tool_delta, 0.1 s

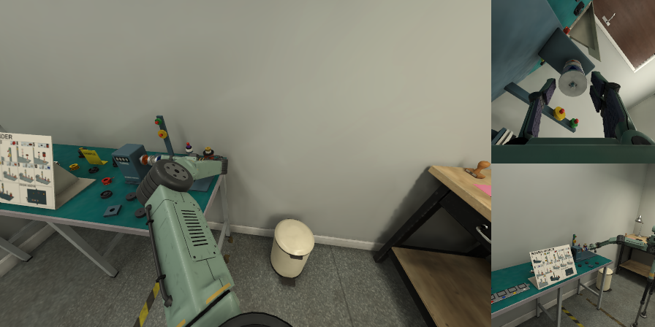R -357 438 623, -99 0 14, -10 -72 -68, 61. Base. Camera 553, 0 58 81, 100 0 0

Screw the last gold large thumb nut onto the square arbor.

R500500495500500500500 B500500500
